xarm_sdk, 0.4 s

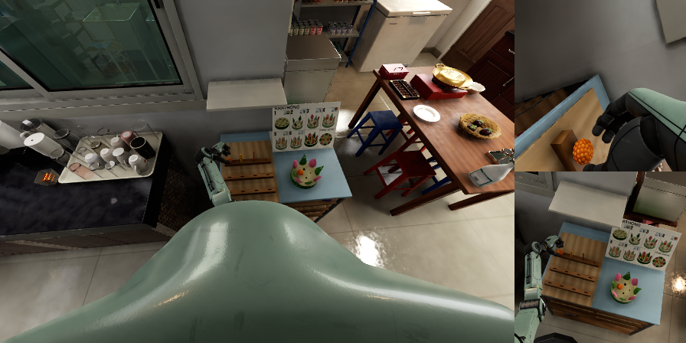R 715 125 84, 6 -49 -87, 99 13 0, 44, tips 20 25 149, 31 87 150, 8 87 150, -14 48 79. Camera 97 -5 952, 50 -4 -86, -8 -100 0
arm.set_servo_cartesian([715.1, 125.4, 84.3, 179.9, 29.9, 97.3])
arm.set_gripper_position(322)
arm.move_thumb(19.6, 24.5, 148.8)
arm.move_index(31.1, 87.0, 150.3)
arm.move_middle(8.4, 87.5, 150.0)
arm.move_ring(-13.7, 48.3, 79.2)

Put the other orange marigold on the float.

arm.set_servo_cartesian([715.1, 124.9, 60.7, 179.9, 29.9, 97.3])
arm.set_gripper_position(323)
arm.move_thumb(19.7, 24.3, 148.9)
arm.move_index(31.1, 87.2, 150.3)
arm.move_ring(-13.7, 48.3, 78.5)
